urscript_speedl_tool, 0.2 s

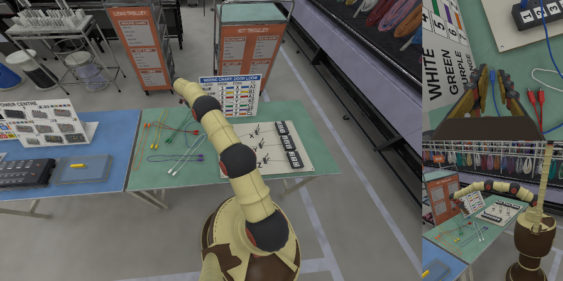R -44 810 725, 52 85 -9, -18 0 -98, 19. Base. Head -13 57. Camera 894, 0 84 54, 100 0 0

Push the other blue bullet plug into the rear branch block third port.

speedl(in_tool([-0.036, -0.006, 0.023, -0.02, 0.12, 0.01]), a=5)
rq_move(219)
set_base([0.000, 0.000, 0.00])
set_head([0.00, 0.00])
